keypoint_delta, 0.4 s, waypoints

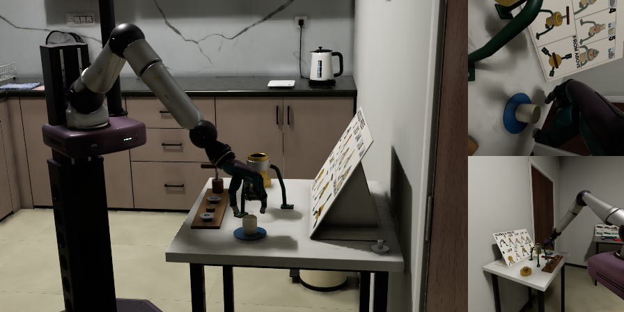R 25 560 1437, 2 84 -54, 100 0 5, 34, tips 15 13 124, 15 81 126, 6 43 74, -10 40 66, -21 39 59. Base. Camera 630, -1 28 96, 100 3 0

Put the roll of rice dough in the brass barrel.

R501522500495499500504499500t500500500i500500500m500500500r500500500l500500500
